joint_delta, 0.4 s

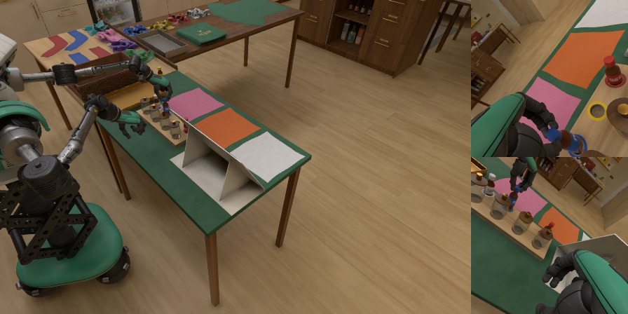R joints 51 94 -35 141 68 -68 53, 410 -274 992, 1 0 -100, 100 0 1, 31, tips 15 24 124, 24 69 125, 6 70 126, -10 41 66, -21 39 59. L joints 83 0 -60 49 47 -66 19, 683 -62 943, 0 -1 -100, -91 41 0, 11, tips 16 -32 124, 24 -61 125, 6 -56 125, -10 -43 56, -22 -42 51. Torso joints 233. Base. Camera 67 -1270 1792, 49 53 -69, 75 -67 2

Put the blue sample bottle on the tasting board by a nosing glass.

R500501500500500501500501t500499500m500501500r500500500l500500500 L500499502490502506492489t500487496i499507498m500507496r500500500l500500500 B500500500
